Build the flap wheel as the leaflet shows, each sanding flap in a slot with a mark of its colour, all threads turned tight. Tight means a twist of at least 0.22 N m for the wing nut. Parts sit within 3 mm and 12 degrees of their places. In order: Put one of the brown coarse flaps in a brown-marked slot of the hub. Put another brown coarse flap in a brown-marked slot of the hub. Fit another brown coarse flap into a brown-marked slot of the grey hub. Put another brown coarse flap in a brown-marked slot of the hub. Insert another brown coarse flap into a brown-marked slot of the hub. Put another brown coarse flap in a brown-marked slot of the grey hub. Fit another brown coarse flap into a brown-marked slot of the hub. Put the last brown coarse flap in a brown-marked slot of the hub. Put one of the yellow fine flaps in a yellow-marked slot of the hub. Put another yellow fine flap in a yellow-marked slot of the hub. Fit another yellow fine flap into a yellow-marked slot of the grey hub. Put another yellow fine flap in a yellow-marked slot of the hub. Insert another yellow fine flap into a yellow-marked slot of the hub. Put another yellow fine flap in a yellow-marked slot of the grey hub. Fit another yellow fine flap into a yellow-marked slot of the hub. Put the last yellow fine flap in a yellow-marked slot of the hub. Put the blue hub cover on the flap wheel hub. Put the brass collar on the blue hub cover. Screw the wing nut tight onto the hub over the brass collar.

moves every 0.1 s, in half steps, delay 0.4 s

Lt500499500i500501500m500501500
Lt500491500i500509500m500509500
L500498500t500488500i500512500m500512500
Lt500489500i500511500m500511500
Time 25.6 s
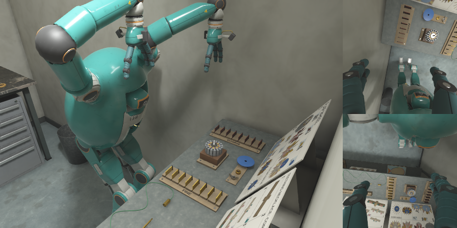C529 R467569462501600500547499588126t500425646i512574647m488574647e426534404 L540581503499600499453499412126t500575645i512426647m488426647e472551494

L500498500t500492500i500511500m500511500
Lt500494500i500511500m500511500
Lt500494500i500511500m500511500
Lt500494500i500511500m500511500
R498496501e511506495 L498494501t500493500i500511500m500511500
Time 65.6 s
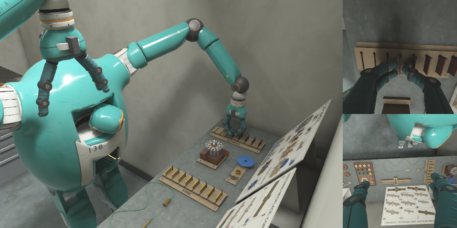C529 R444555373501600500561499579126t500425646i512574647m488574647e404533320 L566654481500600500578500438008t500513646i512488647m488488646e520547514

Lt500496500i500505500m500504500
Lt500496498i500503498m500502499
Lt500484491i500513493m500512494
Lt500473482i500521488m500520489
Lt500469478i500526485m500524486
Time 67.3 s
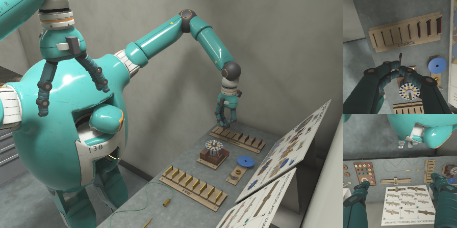C529 R444555373501600500561499579126t500425646i512574647m488574647e404534320 L548634466500600504554503416000t500506644i512493646m488493646e514538519

L436502446502534504500e513500459
L454510460502524504500e514506467
L471514474500516502500e511508477
Re502502500 L487514488e509514491
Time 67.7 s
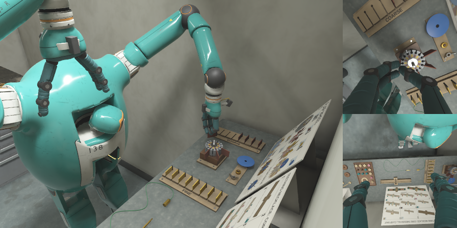C529 R444555373501600500561499579126t500425646i512574647m488574647e404533320 L528634450500600507520507402000t500506644i512493646m488493646e515533507

L498508498e506512503
L502504500e502504502
Le504508498
L500500500
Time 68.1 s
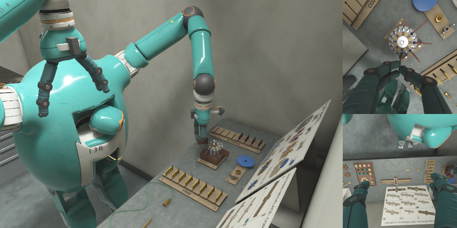C529 R444555372501600501561499579126t500425646i512574647m488574647e405534320 L523637446499600508510508401000t500506644i512493646m488493646e517535502

hold
hold
hold
hold
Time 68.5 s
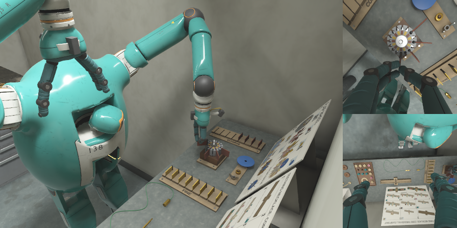C529 R444555373501600500561499579126t500425646i512574647m488574647e405534320 L523637446499600508511508401000t500506644i512493646m488493646e518536502

hold
L500502500
L502506500
L502508500
L500508500
L500510500
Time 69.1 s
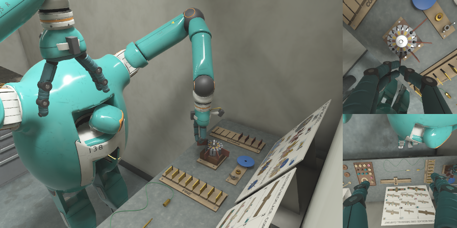C529 R444555373501600500561499579126t500425646i512574647m488574647e405534320 L523637446499600507511508401000t500506644i512493646m488493646e518536502

L500510500
L500510500
L500512500
L500512500
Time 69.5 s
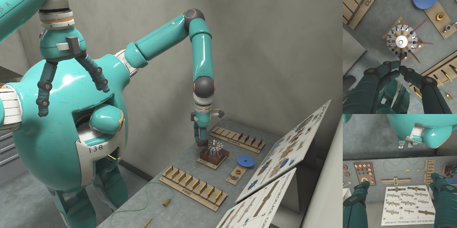C529 R444555373501600500561499579126t500425646i512574647m488574647e405534320 L523639446499600508511508401000t500506644i512493646m488493646e518536501

L500512500
L500512500
L500512502
L500510500
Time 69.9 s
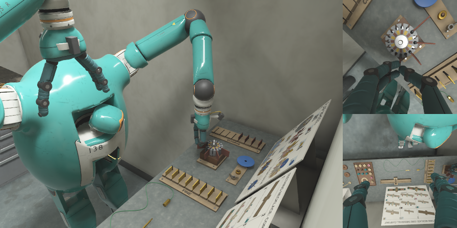C529 R444555373501600500561499579126t500425646i512574647m488574647e405534320 L523642446499600508511508401000t500506644i512493646m488493646e519537500

L500508500
hold
hold
hold
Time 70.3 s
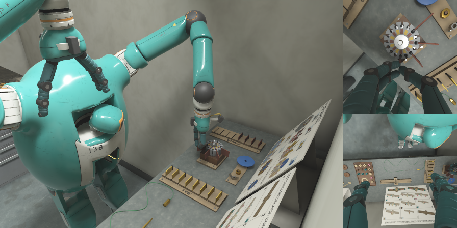C529 R444555373501600500561499579126t500425646i512574647m488574647e405534320 L523644446499600508511508401000t500506644i512493646m488493646e519538499

Lt500485492i500514494m500513494
Lt500501500i500501500m500501500
Lt500501500i500499500m500499500
Lt500502500i500497500m500497500
Lt500502499i500497499m500497499
hold
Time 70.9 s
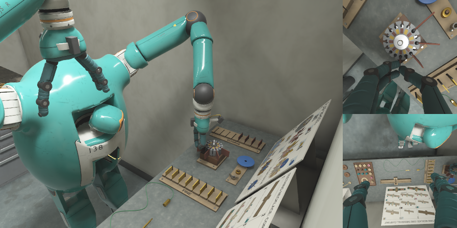C529 R444555373501600500561499579126t500425646i512574647m488574647e405534320 L523645446499600507511508401000t500507645i512493646m488493646e519538499

Lm500499500
Lt500502501i500498501
L500490500t500502501m500499501
L500470500t500502501
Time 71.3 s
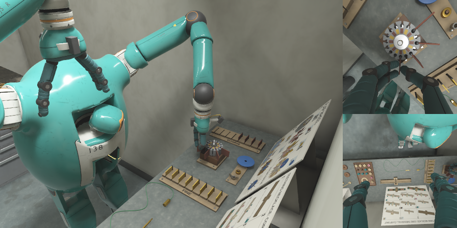C529 R444555373501600500561499579126t500425646i512574647m488574647e405534320 L523645446499600507511508401003t500510645i512490646m488490645e519538499

L511454505500496500500
L530450520500486500500t500501500
L554462537498474498500
L578482552496464498500
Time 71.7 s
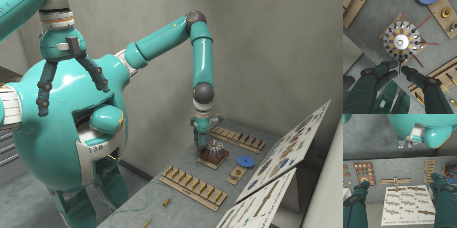C529 R444555373501600500561499579126t500425646i512574647m488574647e405534320 L523642446499600507511507401007t500512645i512488647m488488646e519537500

L594496560496456498500
L597500562497454496500e495522544
Re496496502 L597500564498454496500e500522534
L597500564498454498500
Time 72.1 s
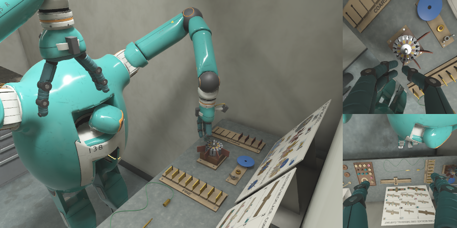C529 R444555373501600501561499579126t500425646i512574647m488574647e405534320 L531634451499600506524506403008t500513645i512488647m488488646e516537511

L592512559496458498500
L582538554496460498500
L569556545498468498500
L552562533498476498500e521518462
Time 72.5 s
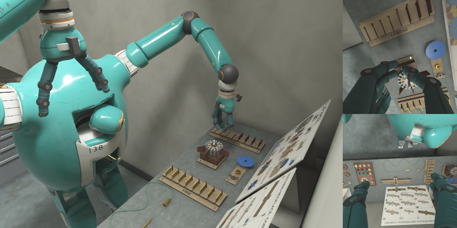C529 R444554373501600500561499579126t500425646i512574647m488574647e404533321 L555634466499600503559503419008t500513645i512488647m488488646e516541518

L530560518498486498500e518518466
L513552508e515522478
L502542502
L500526500
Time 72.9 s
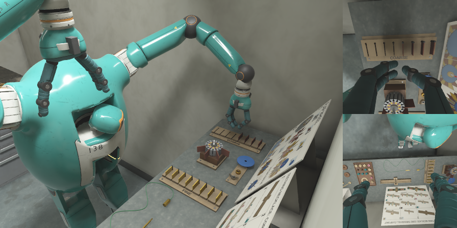C529 R444555373501600500561499579126t500425646i512574647m488574647e404534320 L570644476499600500577501436008t500513645i512488647m488488646e520546513

L498516498
L500506498
hold
hold
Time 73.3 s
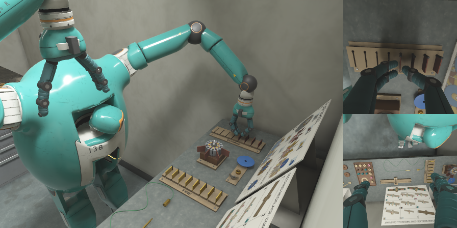C529 R444555373501600500561499579126t500425646i512574647m488574647e404533320 L572653477500600500578500438008t500513645i512488647m488488646e522549509

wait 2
Lt500496500i500505500m500504500
hold
Lt500496500i500506499m500504500
Lt500496500i500505499m500504500
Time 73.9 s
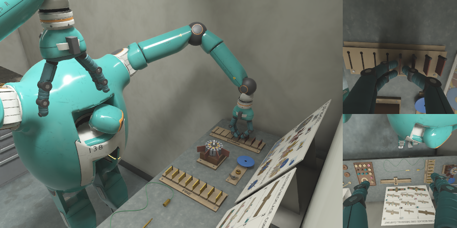C529 R444555373501600500561499579126t500425646i512574647m488574647e404534320 L572654477500600500578500438008t500513645i512488647m488488646e522550509

L500484500t500501500i500501500m500504500
L500456500t500489494i500509496m500508496
L489434495500510500500t500476486i500519490m500517491
L471424486502528500500t500468479i500525485m500523486
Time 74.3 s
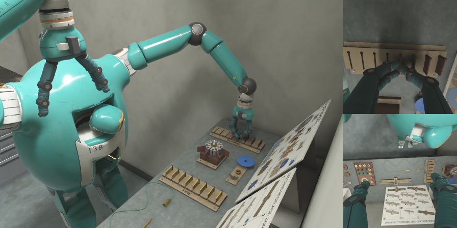C529 R444555373501600500561499579126t500425646i512574647m488574647e404534320 L572654477500600500578500438000t500509646i512493647m488492647e522550509

L449430476502550500500t500470480
L426448465504574500500i500525485
L412470459504588500500
L408488459504590500500e489498523
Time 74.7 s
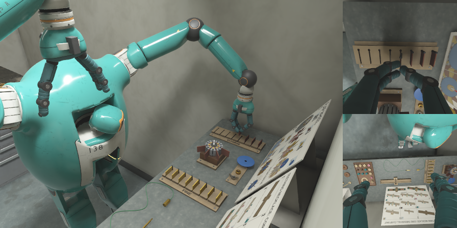C529 R444555373501600500561499579126t500425646i512574647m488574647e404533320 L569642475500600500572500431000t500507644i512494646m488494646e518544514

L408498459506590501500e495498511
L410500459506590503500
L414500459506586503500
L420500462506580503500
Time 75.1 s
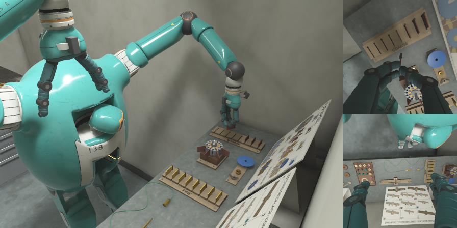C529 R444555373501600500561499579126t500425646i512574647m488574647e404534320 L549634466503600503511503401000t500507644i512494646m488494646e514541522

L435504470504564502500
L452510478503546504500
L473514487502528502500
L489514495
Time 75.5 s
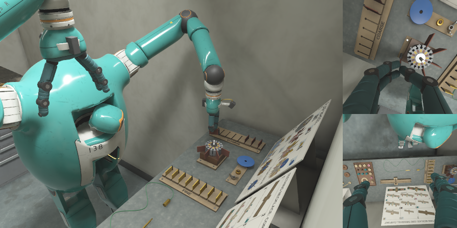C529 R444555373501600500561499579126t500425646i512574647m488574647e404533320 L533634459505600505457507410000t500507644i512494646m488494646e514538519

L498510500
hold
hold
hold
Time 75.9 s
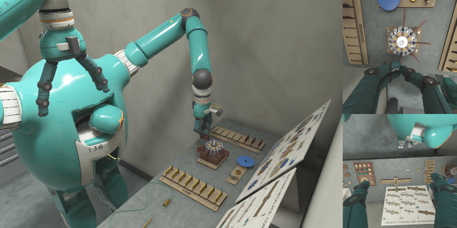C529 R444555373501600500561499579126t500425646i512574647m488574647e404533320 L526637456505600506437508423000t500507644i512494646m488494646e515537515

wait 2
L500502500
L500504502
L502508502
L502508502
L500510500
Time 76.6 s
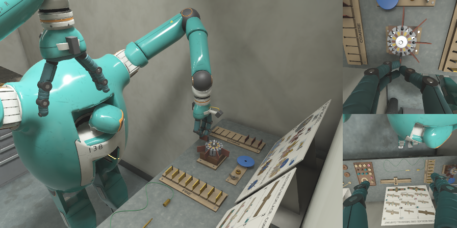C529 R444555373501600500561499579126t500425646i512574647m488574647e404533320 L526637456505600506437508422000t500507644i512494646m488494646e515537514

L500510500
L500512500
L500512500
L500510500
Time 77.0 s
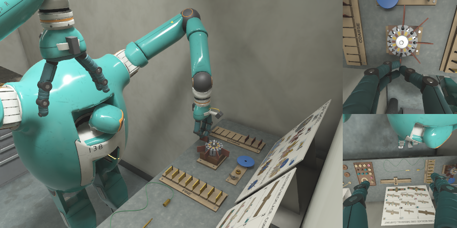C529 R444555373501600500561499579126t500425646i512574647m488574647e404533320 L526639456505600506437508422000t500507644i512494646m488494646e515537514

L500510500
L500512500t500472481m500524486
L500512500
L500512500
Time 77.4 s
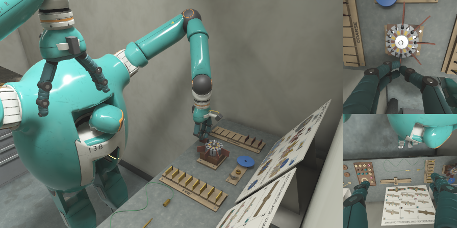C529 R444555373501600500561499579126t500425646i512574647m488574647e404533320 L526641456505600506437508422000t500507644i512494646m488494646e516538512

L500510500
hold
hold
Lt500474483i500523487m500522487
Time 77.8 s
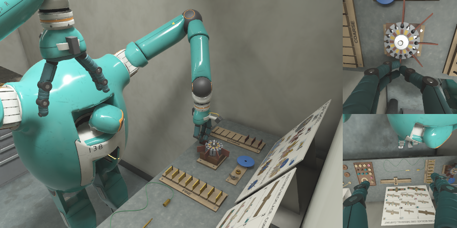C529 R444555373501600500561499579126t500425646i512574647m488574647e404533320 L526644456505600506437508422000t500507644i512494646m488494646e517538510

Lt500488494i500511495m500510495
Lt500501500i500499500m500499500
Lt500502500i500498500m500498500
Lt500502500i500497500m500497500
Lt500502500
hold
Li500498500m500498500
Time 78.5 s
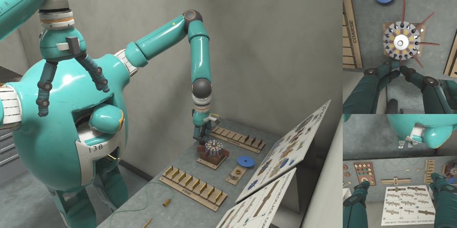C529 R444555373501600500561499579126t500425646i512574647m488574647e404533320 L526644456505600506438507422000t500509645i512492647m488492646e517538510

Lt500501500i500498500
L500486500t500501500i500498500
L502464500t500502500m500499500e491498525
L516452504500488500500e489500537
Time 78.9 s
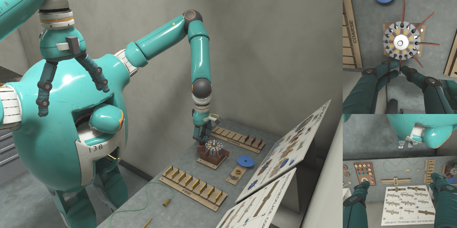C529 R444555373501600500561499579126t500425646i512574647m488574647e404533320 L526644456505600506438507422004t500511645i512490646m488490646e517538510

L535452510498468500500
L562466520496444500500
L587486527494422497500t500500501
L601500532494412497500
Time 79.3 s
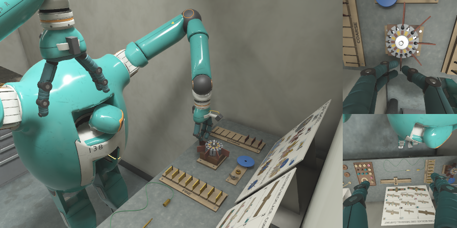C529 R444555373501600500561499579126t500425646i512574647m488574647e404533320 L527638457505600506440508420007t500513645i512488646m488489646e515538515

L603502535494410497500
L603500533496410500500
L601500532496410500500
L597516530496414498500e520518466
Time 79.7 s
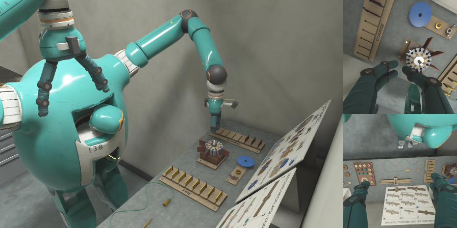C529 R444555373501600500561499579126t500425646i512574647m488574647e404533320 L547634463502600503497503400008t500513646i512488646m488489646e514539519

L587540527498424498500
L570558523498440500500
L551562514498458498500
L527560509498476498500
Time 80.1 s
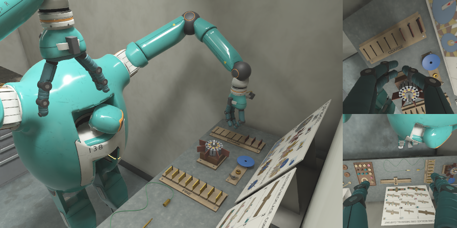C529 R444555373501600500561499579126t500425646i512574647m488574647e404533320 L566635468501600501552501415008t500513646i512488646m488489646e518541513

L510552503500490498500
L502538500e507512477
L500524500e505504478
L500512500e501500488
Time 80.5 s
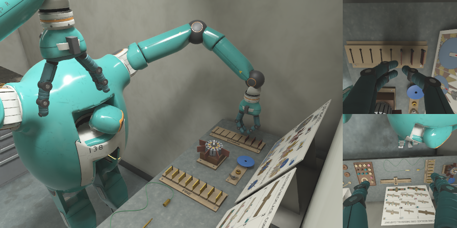C529 R444555373501600500561499579126t500425646i512574647m488574647e404534320 L577650472500600500578500438008t500513646i512488646m488489646e523549504

Le500500496
hold
hold
hold
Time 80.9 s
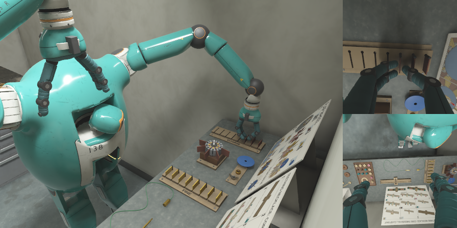C529 R444555373501600500561499579126t500425646i512574647m488574647e404533320 L577654472500600500578500438008t500513646i512488646m488489646e524551500

Lt500494499i500505500m500504500
Lt500494499
Lt500495500i500505500
Lt500501500i500505500m500504500
Lt500493496i500506497m500505497
Lt500480489i500515492m500514493
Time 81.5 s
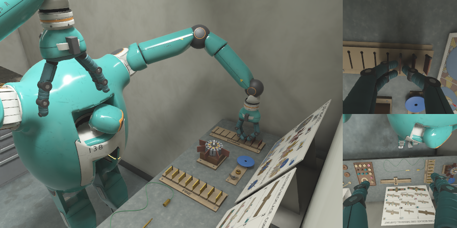C529 R444555373501600500561499579126t500425646i512574647m488574647e404533320 L577654472500600500578500438003t500510645i512490647m488490646e524551500

Lt500469480i500522487m500521488
Lt500470480i500523487m500522488
L500492500i500524486m500523487
L500466500
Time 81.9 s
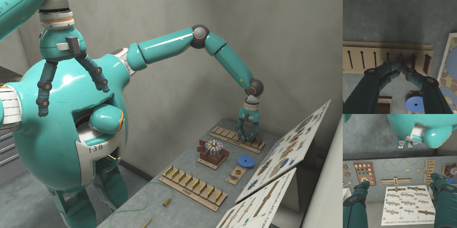C529 R444555373501600500561499579126t500425646i512574647m488574647e404533320 L577654472500600500578500438000t500508644i512494646m488493645e524551500

L496440500500506500500
L484424496500524500500
L471424492500546500500
L457440489500570500500
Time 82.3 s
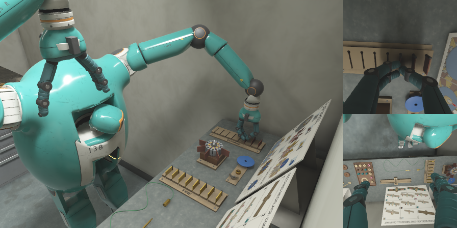C529 R444555373501600500561499579126t500425646i512574647m488574647e404534320 L577651472500600500578500438000t500506644i512494646m488493645e524549501

L445462487502588500500
L441482485502594500500
L441496485502594500500
L441500485502594500500e489506537
